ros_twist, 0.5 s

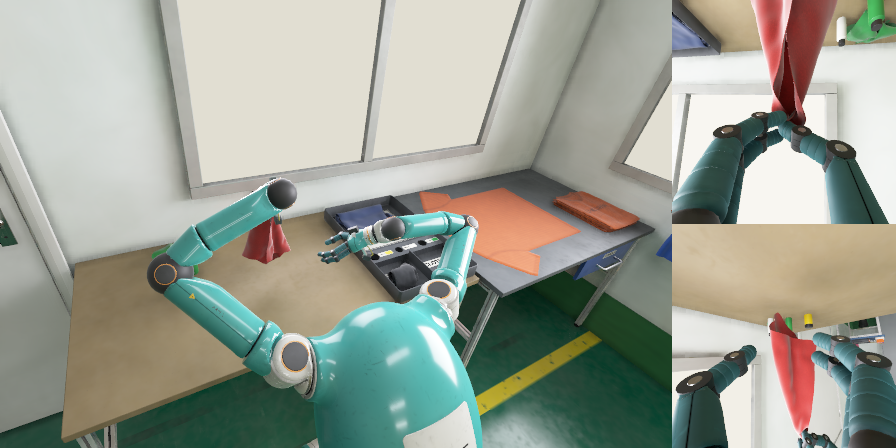R 441 -45 1006, 54 65 -53, -77 64 0, 62, tips 0 -40 145, 12 39 147, -12 39 147. L 528 121 1202, 87 -15 -48, 18 98 0, 0, tips 0 3 141, 12 -5 144, -12 -7 145. Base. Camera -365 427 1727, 71 -44 -55, -48 -87 8

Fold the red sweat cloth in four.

right_twist: {linear: {x: 0.045, y: 0.096, z: 0.008}, angular: {x: 0.09, y: -0.11, z: -0.46}}
right_gripper: {position: 0.062}
right_thumb: {thumb_x: 0.000, thumb_y: -0.002, thumb_z: 0.000}
right_index: {index_x: 0.000, index_y: 0.000, index_z: 0.000}
right_middle: {middle_x: 0.000, middle_y: 0.000, middle_z: 0.000}
left_twist: {linear: {x: 0.074, y: -0.002, z: -0.002}, angular: {x: 0.00, y: 0.00, z: 0.28}}
left_gripper: {position: 0.000}
left_thumb: {thumb_x: 0.000, thumb_y: 0.000, thumb_z: 0.000}
left_index: {index_x: 0.000, index_y: 0.000, index_z: 0.000}
left_middle: {middle_x: 0.000, middle_y: 0.000, middle_z: 0.000}
cmd_vel: {linear: {x: 0.000, y: 0.000}, angular: {z: 0.000}}
